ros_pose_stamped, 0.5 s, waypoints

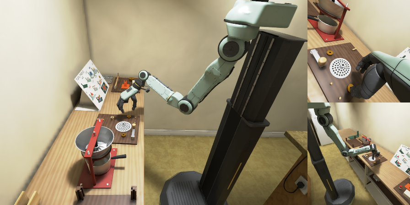R 554 -279 106, 0 1 -100, 97 24 0, 57, tips 19 18 149, 31 94 150, 8 94 150, -13 49 80. Base. Camera 561 740 809, -15 -83 -53, -99 14 7
pose: {position: {x: 0.5544, y: -0.2790, z: 0.1059}, orientation: {x: -0.616, y: -0.788, z: -0.001, w: 0.003}}
gripper: {position: 0.0571}
thumb: {thumb_x: 0.0194, thumb_y: 0.0179, thumb_z: 0.1485}
index: {index_x: 0.0309, index_y: 0.0942, index_z: 0.1503}
middle: {middle_x: 0.0077, middle_y: 0.0941, middle_z: 0.1498}
ring: {ring_x: -0.0135, ring_y: 0.0486, ring_z: 0.0797}
base: {forward: 0.0000, left: 0.0000, turn_left: 0.000}

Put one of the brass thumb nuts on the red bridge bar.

pose: {position: {x: 0.5461, y: -0.2989, z: 0.0703}, orientation: {x: -0.612, y: -0.791, z: 0.002, w: 0.001}}
thumb: {thumb_x: 0.0195, thumb_y: 0.0186, thumb_z: 0.1486}
index: {index_x: 0.0309, index_y: 0.0944, index_z: 0.1503}
middle: {middle_x: 0.0077, middle_y: 0.0936, middle_z: 0.1497}
ring: {ring_x: -0.0135, ring_y: 0.0486, ring_z: 0.0798}
base: {forward: 0.0001, left: 0.0000, turn_left: 0.000}
